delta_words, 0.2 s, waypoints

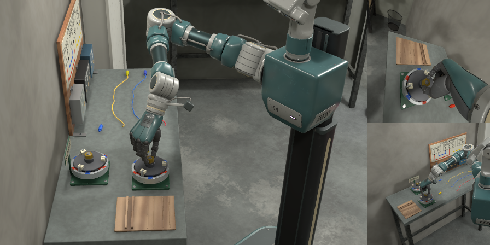R -97 979 1281, 0 100 0, -54 0 -84, 11, tips 15 28 125, 16 64 126, 6 43 74, -10 40 66, -21 39 60. Base. Camera 1063, 0 55 83, 100 -1 0

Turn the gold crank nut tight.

R right 0 tipaway 0 close 3t500500499i500493500m500500499r500500500l500500499 B500500500
